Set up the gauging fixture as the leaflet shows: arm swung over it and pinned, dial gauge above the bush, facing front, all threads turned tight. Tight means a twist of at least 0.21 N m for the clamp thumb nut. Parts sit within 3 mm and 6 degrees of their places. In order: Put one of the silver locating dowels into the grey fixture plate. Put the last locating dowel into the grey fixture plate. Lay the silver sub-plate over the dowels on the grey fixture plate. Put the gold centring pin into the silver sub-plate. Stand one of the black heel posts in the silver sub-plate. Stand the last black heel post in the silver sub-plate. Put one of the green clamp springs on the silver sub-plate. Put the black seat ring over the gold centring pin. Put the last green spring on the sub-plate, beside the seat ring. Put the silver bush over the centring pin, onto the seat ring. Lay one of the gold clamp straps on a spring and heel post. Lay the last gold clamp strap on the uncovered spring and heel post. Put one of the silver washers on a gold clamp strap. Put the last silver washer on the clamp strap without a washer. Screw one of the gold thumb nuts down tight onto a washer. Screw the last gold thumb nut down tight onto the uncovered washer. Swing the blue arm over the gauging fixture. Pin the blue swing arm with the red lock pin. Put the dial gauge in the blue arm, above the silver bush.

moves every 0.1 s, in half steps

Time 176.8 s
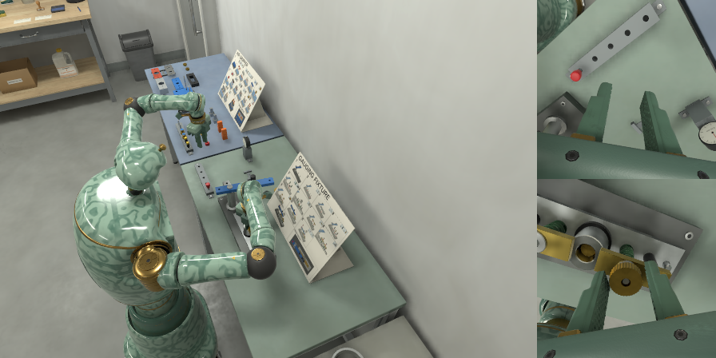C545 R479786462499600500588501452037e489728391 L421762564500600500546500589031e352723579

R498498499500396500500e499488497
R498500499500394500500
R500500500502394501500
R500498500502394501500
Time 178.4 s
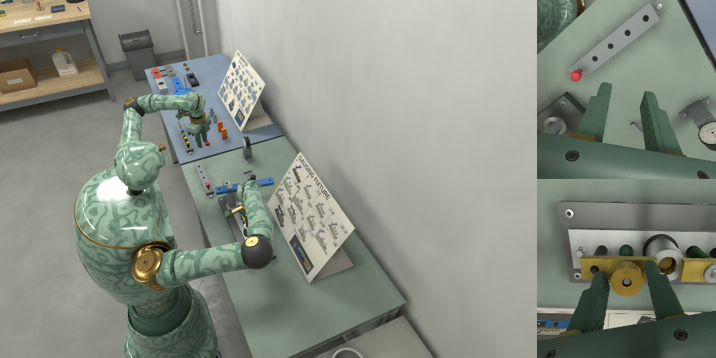C545 R480786463499600500440500580037e487716392 L421762564500600500546500589031e352723579

R498500499500500500463
hold
hold
hold
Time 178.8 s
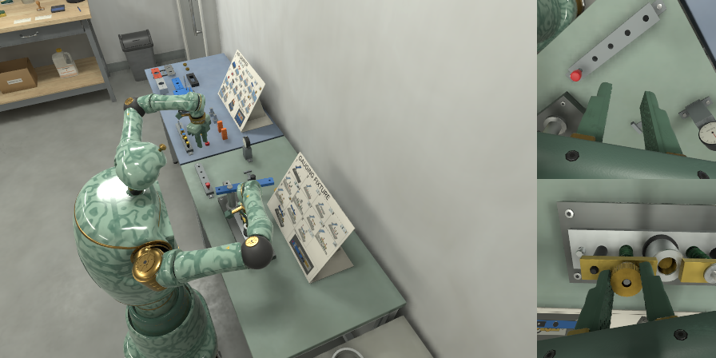C545 R479786463499600500440500580027e487716392 L421762564500600500546500589031e352723579

R498498499500510500500
R498498499500548500500
R500498500500586500500
R500498500500604500500
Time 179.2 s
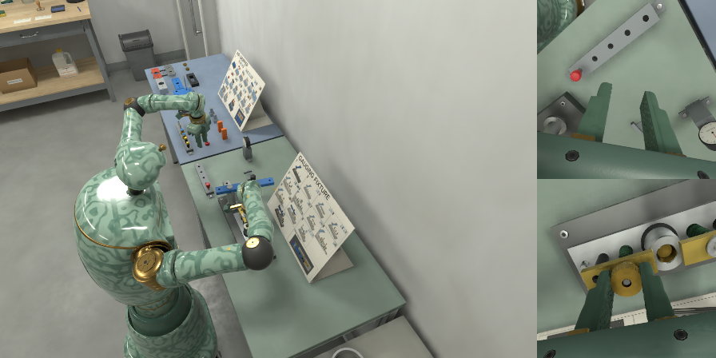C545 R479786463499600500479500598027e487717392 L421762564500600500546500589031e352723579

R501498498500606500500
R501498498500606500500
R501498498498606499500
R501498498498606499500
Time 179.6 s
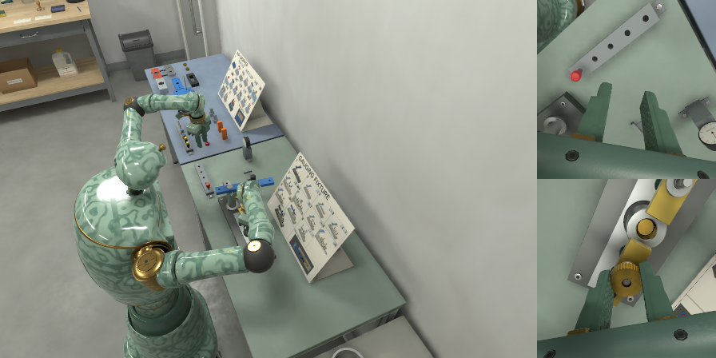C545 R479786463499600500554500584027e488720391 L421762564500600500546500589031e352723579

R501498498500608500500
R499498497500608500500
R499498497498606499500
R499498497497604501500
